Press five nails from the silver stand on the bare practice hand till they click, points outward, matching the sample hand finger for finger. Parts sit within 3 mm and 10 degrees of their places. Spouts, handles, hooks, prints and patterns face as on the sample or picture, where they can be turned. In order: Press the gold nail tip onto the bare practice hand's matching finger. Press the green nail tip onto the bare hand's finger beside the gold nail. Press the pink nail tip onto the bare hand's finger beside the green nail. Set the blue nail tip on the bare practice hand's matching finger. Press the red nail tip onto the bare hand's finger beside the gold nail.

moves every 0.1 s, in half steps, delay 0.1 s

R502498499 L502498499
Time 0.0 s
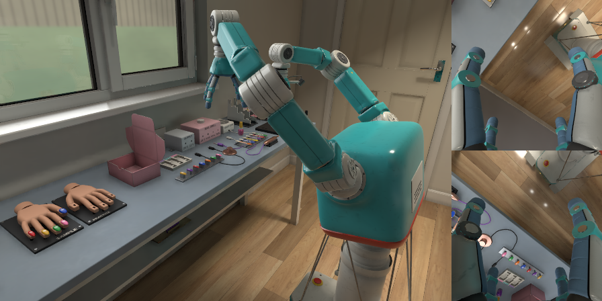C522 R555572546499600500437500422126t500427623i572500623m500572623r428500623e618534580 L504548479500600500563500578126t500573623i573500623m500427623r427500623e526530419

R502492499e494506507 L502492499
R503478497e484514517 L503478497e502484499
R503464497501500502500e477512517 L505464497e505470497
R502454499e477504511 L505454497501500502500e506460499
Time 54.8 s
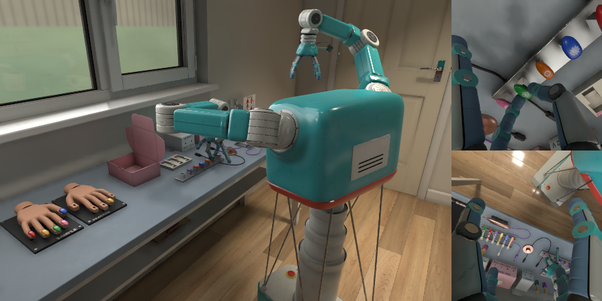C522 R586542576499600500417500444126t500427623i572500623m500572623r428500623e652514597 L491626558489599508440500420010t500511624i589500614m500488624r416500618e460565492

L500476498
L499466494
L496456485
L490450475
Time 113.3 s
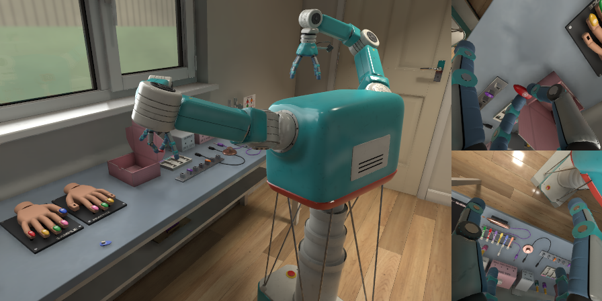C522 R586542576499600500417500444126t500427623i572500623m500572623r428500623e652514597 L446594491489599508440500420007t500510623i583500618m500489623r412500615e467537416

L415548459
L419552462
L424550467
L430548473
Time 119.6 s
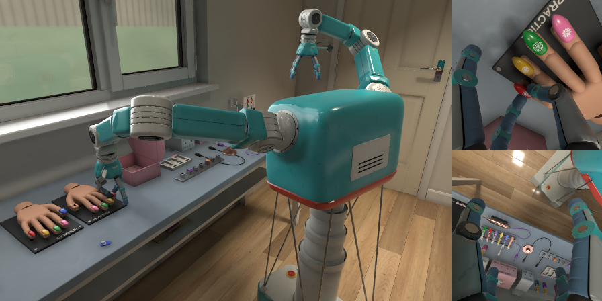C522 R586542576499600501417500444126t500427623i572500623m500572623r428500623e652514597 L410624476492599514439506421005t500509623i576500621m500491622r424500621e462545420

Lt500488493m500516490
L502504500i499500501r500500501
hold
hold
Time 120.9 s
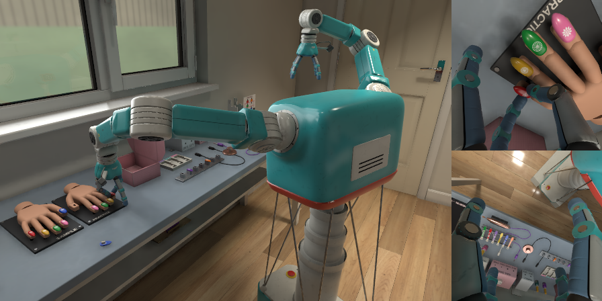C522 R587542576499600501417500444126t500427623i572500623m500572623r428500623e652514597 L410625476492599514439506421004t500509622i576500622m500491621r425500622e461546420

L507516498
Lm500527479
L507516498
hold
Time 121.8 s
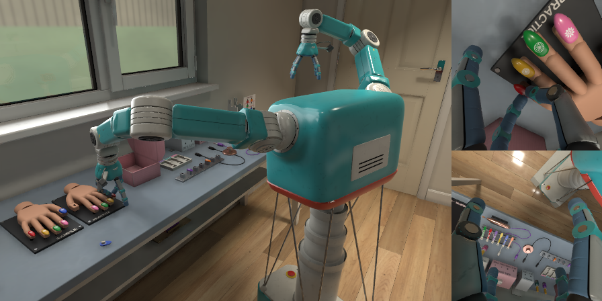C522 R587542576499600501417500444126t500427623i572500623m500572623r428500623e652514597 L410626476491599515439506421001t500506621i576500622m500492621r425500622e461546420

L502500499t500509502i515500491m500492502r485500491
L500496498t500511502i512500492m500490502r488500492
L499492498t500512503m500489503
L500488500t500506502i505500496m500495502
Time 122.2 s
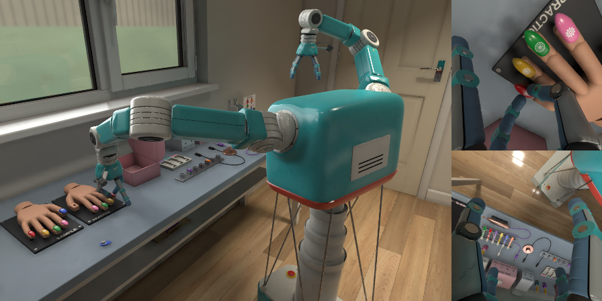C522 R586542576499600501417500444126t500427623i572500623m500572623r428500623e652514597 L410625476492599514439506421012t500512622i589500615m500488622r410500614e461546420

L500476498r497500497
L501462496t500502501i503500497m500501500r497500497
L502450492500498500500t500499500i503500497r497500497
L504444484500496500500i503500497
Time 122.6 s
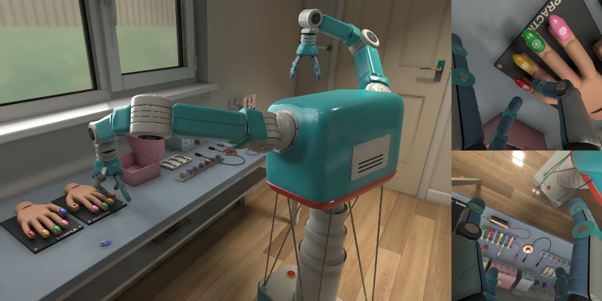C522 R586542576499600501417500444126t500427623i572500623m500572623r428500623e652514597 L410621476492599514439506421023t500518624i593500611m500482623r408500612e462544419

L508452467499488498500i503500497
L510466449497478497500
L513480431497466497500
L517490420495458497500
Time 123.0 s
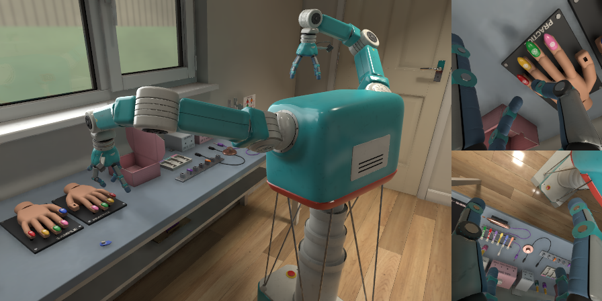C522 R586542576499600501417500444126t500427623i572500623m500572623r428500623e652514597 L411611469492599512446506416021t500517623i592500612m500483623r408500612e467539415

L516496415495452495500
L516500415496448493500
L517506414496446493500
L517512412496446493500
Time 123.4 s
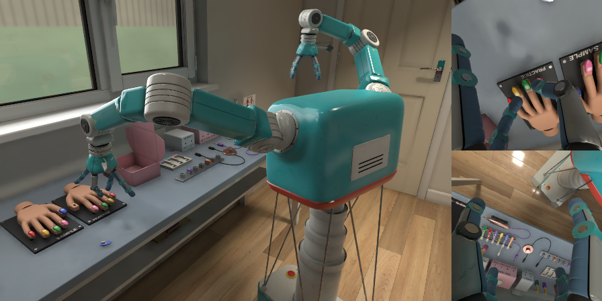C522 R586542576499600501417500444126t500427623i572500623m500572623r428500623e652514597 L415610451493600505480504402021t500517623i592500612m500483623r408500612e474532409

L517524414498448493500
L515536419498450493500
L513544431498458493500
L510546443499466496500
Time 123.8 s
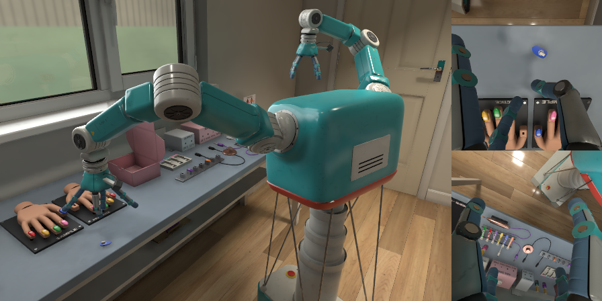C522 R586542576499600501417500444126t500427623i572500623m500572623r428500623e652514597 L419616432497600501520502402021t500517623i592500612m500483623r408500612e479528406

L507540463499478498500
L505532481499488498500
L502520492
L501508496500498500500
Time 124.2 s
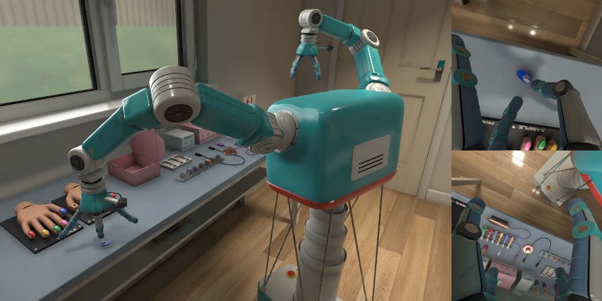C522 R586542576499600501417500444126t500427623i572500623m500572623r428500623e652514597 L420625423500600500538500407021t500517623i592500612m500483623r408500612e477530407

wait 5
L500498500
hold
hold
L502500500
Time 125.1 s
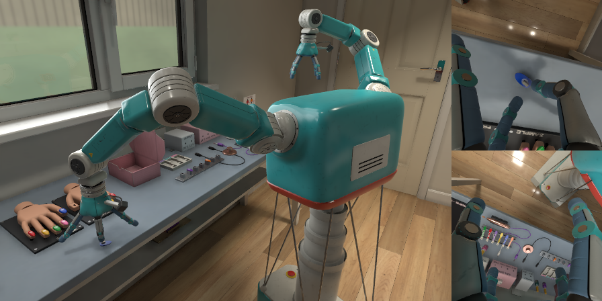C522 R586542576499600501417500444126t500427623i572500623m500572623r428500623e652514597 L420627423500600500538500408021t500517623i592500612m500483623r408500612e477530407

L504502501500496500500
L504510501
L504516501500498500500
L502518499500498500500
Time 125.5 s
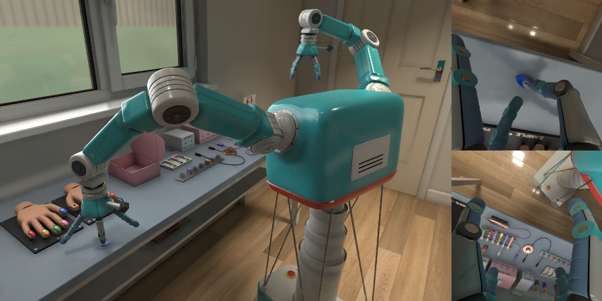C522 R586542576499600501417500444126t500427623i572500623m500572623r428500623e652514597 L421629423500600500540500408021t500517623i592500612m500483623r408500612e476530407

L500516498
L500510498
L500506498
hold
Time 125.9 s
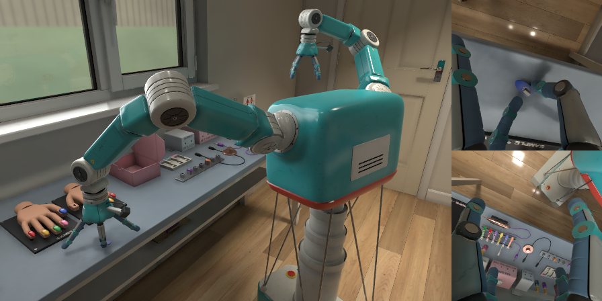C522 R586542576499600501417500444126t500427623i572500623m500572623r428500623e652514597 L421632423500600500541500409021t500517623i592500612m500483623r408500612e475532408

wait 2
Lt500494500i505500496m500505500
hold
Lt500494500m500505500
L502498500t500494500m500505500
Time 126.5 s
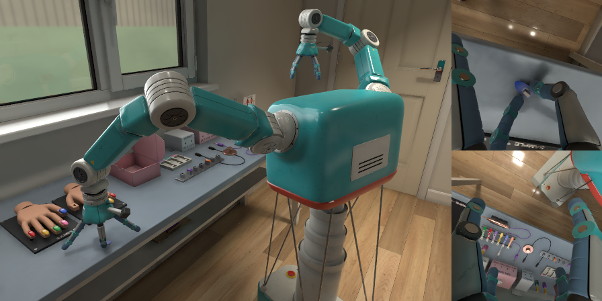C522 R586542576499600501417500444126t500427623i572500623m500572623r428500623e652514597 L421632423500600500541500409014t500513624i594500611m500486623r408500612e475532408

Lt500494500m500505500
L500498500t500494500m500505500
Lt500494499m500506499
Lt500497498m500504498
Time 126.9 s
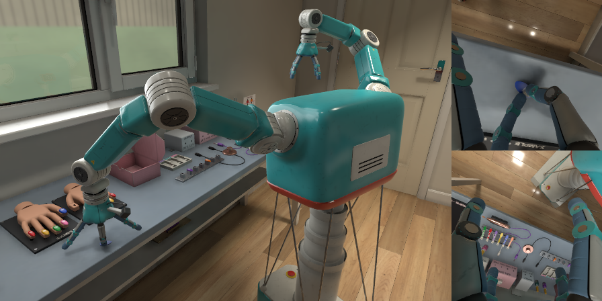C522 R586542576499600501417500444126t500427623i572500623m500572623r428500623e652514597 L421632423500600500541500409004t500507624i596500609m500490624r407500612e475532408

Lt500495496i499500501m500509494r498500498
Lt500494496i496500504m500511494r501500501
Li494500505r503500502
Li494500505r503500502
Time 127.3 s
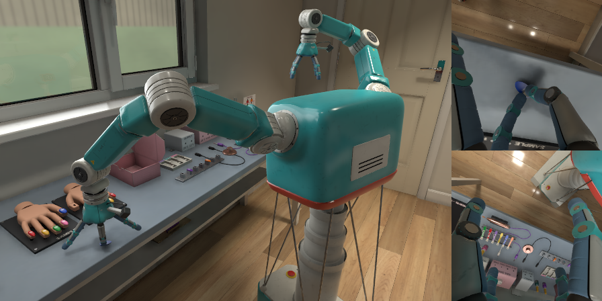C522 R586542576499600501417500444126t500427623i572500623m500572623r428500623e652514597 L421632423500600500541500409003t500506623i595500610m500490624r408500612e475532408

Li495500504r503500502
Li496500503r505500503
Lr506500504
hold
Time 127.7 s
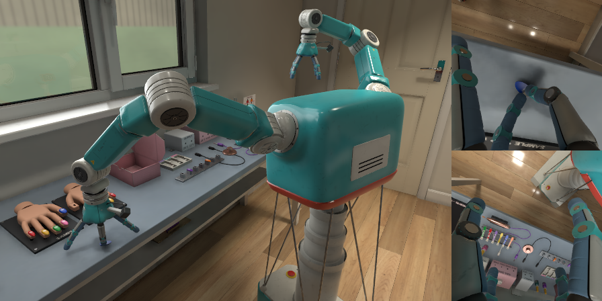C522 R586542576499600501417500444126t500427623i572500623m500572623r428500623e652514597 L421632423500600500541500409003t500506624i589500615m500490624r412500615e475532408

L500498498i499500501r505500503
L500494498
L500488500
L500484500
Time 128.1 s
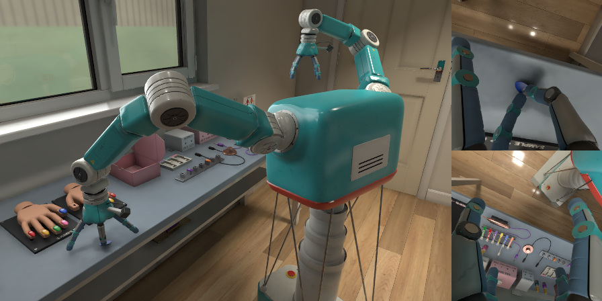C522 R586542576499600501417500444126t500427623i572500623m500572623r428500623e652514597 L421632423500600500541500409003t500506623i587500616m500490624r418500619e475532408

L500482498r502500501
L500486498
L502490500
hold
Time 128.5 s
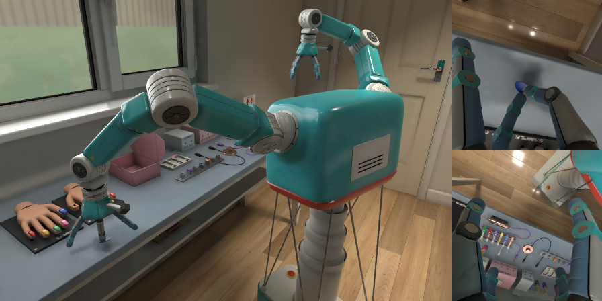C522 R586542576499600501417500444126t500427623i572500623m500572623r428500623e652514597 L421629423500600500541500409003t500506623i587500616m500490624r420500620e476531408

hold
hold
L500498500500502500500
L503498503500506500500
L508498508500514500500
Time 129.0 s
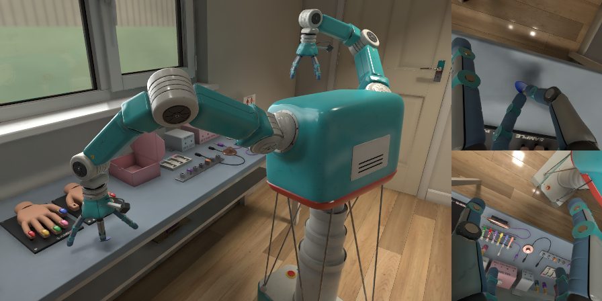C522 R586542576499600501417500444126t500427623i572500623m500572623r428500623e652514597 L421629423500600500540500409003t500506623i587500617m500490624r420500620e476530407

L513498515500520500500
L521496524500528500500
L529496532500534500500
L537496542500536500500e511496490
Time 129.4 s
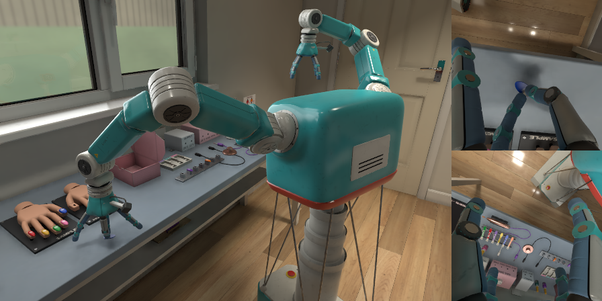C522 R586542576499600501417500444126t500427623i572500623m500572623r428500623e652514597 L424629427500600500526500403003t500506623i587500617m500490624r420500620e477530407

L542498549500536500500
L543498552500536500500
L543498554500536498500
L540498557500536498500
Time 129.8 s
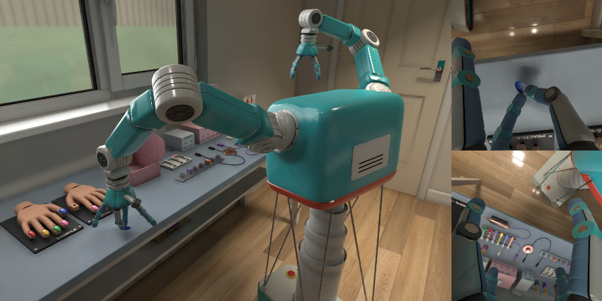C522 R586542576499600501417500444126t500427623i572500623m500572623r428500623e652514597 L433628437500600499499499400003t500506623i586500617m500490624r420500620e479528406

L535498560502536500500
L528498564502536500500
L519498566500538498500
L504498567500538498500
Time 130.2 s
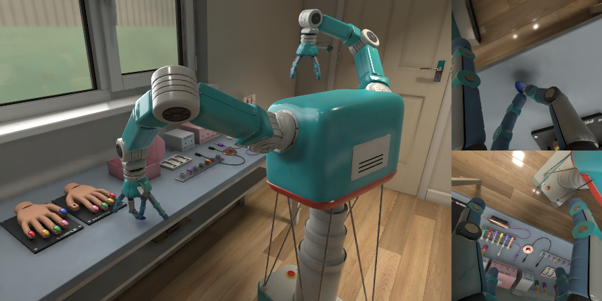C522 R586542576499600501417500444126t500427623i572500623m500572623r428500623e652514597 L440628451500600500471500404003t500506623i586500617m500490624r420500620e477529407

L488498565500534500500
L467498558500530500500
L453498548500524500500
L447498541500514500500
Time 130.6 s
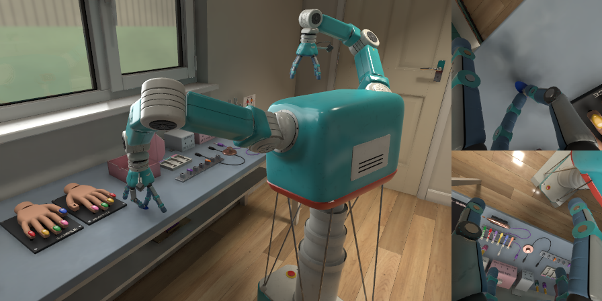C522 R586542576499600501417500444126t500427623i572500623m500572623r428500623e652514597 L437628465500600500447500415003t500506623i586500617m500490624r420500620e469536412

L446498534500508500500
L450498527
L458498521
L468498515
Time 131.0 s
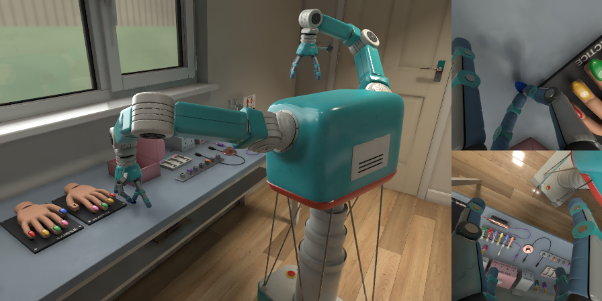C522 R586542576499600501417500444126t500427623i572500623m500572623r428500623e652514597 L426628473501600500440500420003t500506623i586500617m500490624r420500620e463544418

L477498511501500502500
L488498505
L496496501
hold
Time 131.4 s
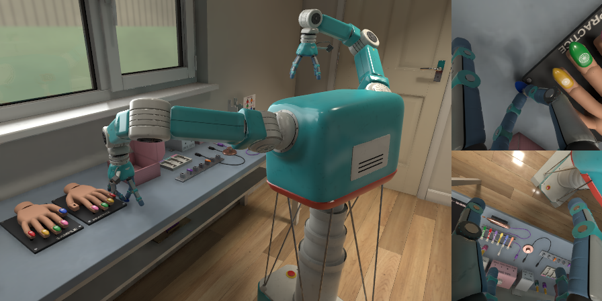C522 R586542576499600501417500444126t500427623i572500623m500572623r428500623e652514597 L420629475500600500440500420003t500506623i586500617m500490624r420500620e460547421

hold
L500498498
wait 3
L500498498
L499500498
L497500495
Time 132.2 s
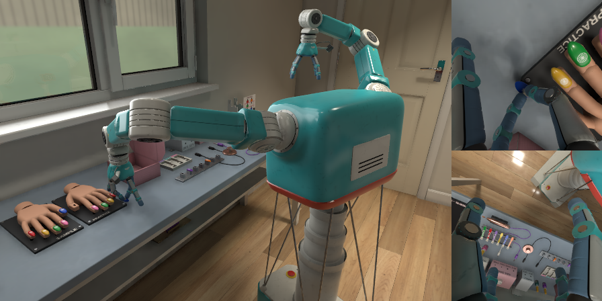C522 R586542576499600501417500444126t500427623i572500623m500572623r428500623e652514597 L420628475500600500440500420003t500506623i586500617m500490624r420500620e460547421

L496502493
L497504495
L500504498
hold
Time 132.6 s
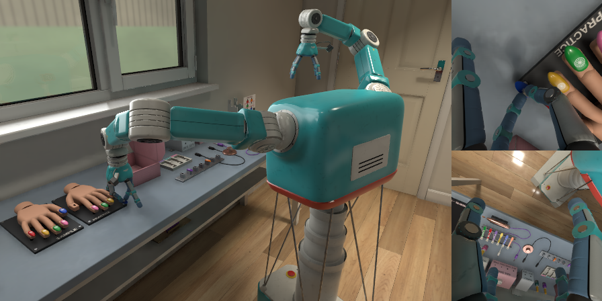C522 R586542576499600501417500444126t500427623i572500623m500572623r428500623e652514597 L419630474500600500440500420003t500506623i586500617m500490624r420500620e460547421

hold
hold
L499500498
hold
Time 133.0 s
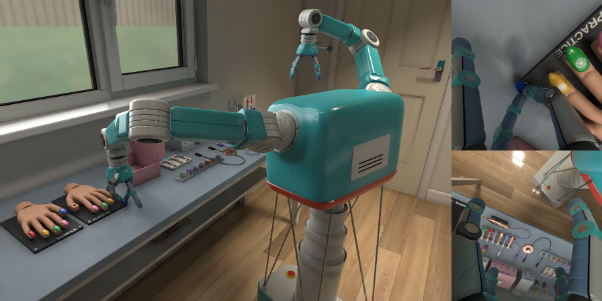C522 R586542576499600501417500444126t500427623i572500623m500572623r428500623e652514597 L419630474500600500440500420003t500506623i586500617m500490624r420500620e460547421

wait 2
Lt500495497i501500499m500509495r499500499
Lt500503499i504500497m500502497r492500495
Lt500510500m500494499r489500493
Lt500513500i510500492m500491499r489500493
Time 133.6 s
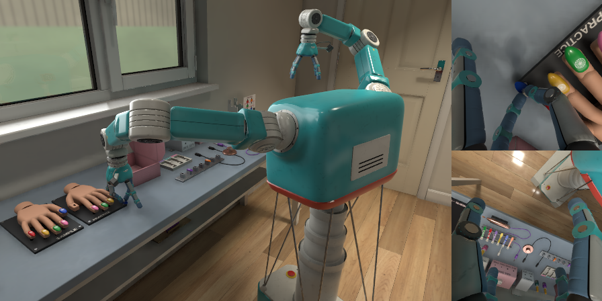C522 R586542576499600501417500444126t500427623i572500623m500572623r428500623e652514597 L419630474500600500440500420003t500507623i586500617m500490624r419500619e460547421

Lt500511500m500490500r490500493
Li506500495r492500494
Lt500505501i503500497m500497500
Lt500505502
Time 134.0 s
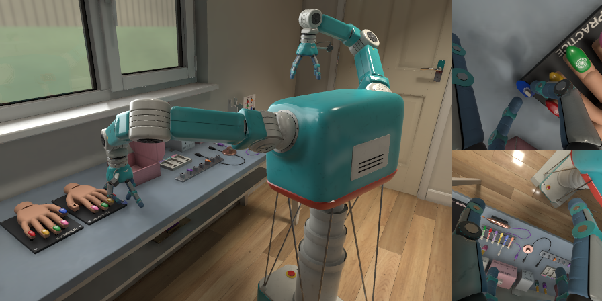C522 R586542576499600500417500444126t500427623i572500623m500572623r428500623e652514597 L419630474500600500440500420021t500516622i595500610m500482623r406500610e460548421

Lt500505502
Lt500506502i503500497
L499496496498500500500i503500497
L499496498498500501500
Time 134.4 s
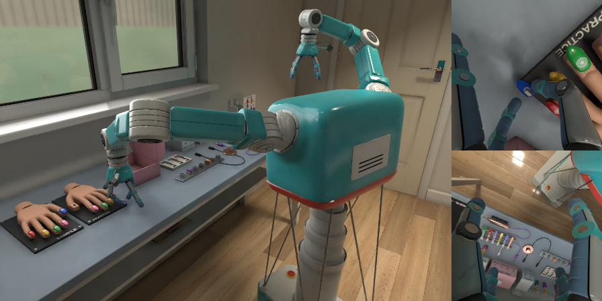C522 R586542576499600501417500444126t500427623i572500623m500572623r428500623e652514597 L419630474500600500440500420024t500518623i594500611m500481623r404500609e460548421

L500498498495500505500t500505502
L504498501490500508500
L505500503487500509500
L505502503487500509500
